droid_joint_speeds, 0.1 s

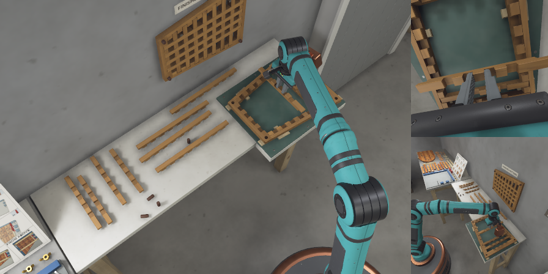R joints 32 16 81 1 82 65, 712 -396 90, 2 0 -100, 99 -12 2, 20. Camera 268 433 1419, 33 -32 -89, -70 -71 -1

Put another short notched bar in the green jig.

[0.10, 0.05, 0.06, 0.00, -0.11, -0.10, 1.00]
